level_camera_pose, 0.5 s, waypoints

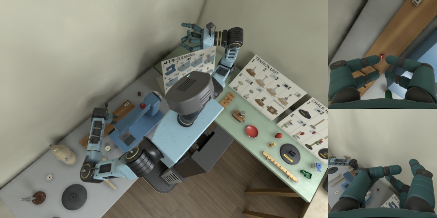R 168 670 625, -95 28 12, 9 -10 99, 25, tips 19 24 104, 19 66 131, -19 14 131, -19 -14 131. L -223 1216 413, 1 98 17, 100 0 -7, 10, tips 19 13 108, 19 -13 108, -19 -13 108, -19 13 108. Base. Camera 1290, 11 92 38, 99 -12 0
R542668406405528512509490599025t500500500i500500500m500500500r500500500 L444804353501598517600500493010t500500500i500500500m500500500r500500500 B500500500

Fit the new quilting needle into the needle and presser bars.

Rm500501500r500500501 L444814354501598517600500493013t500502501i500498501m500499501r500502501
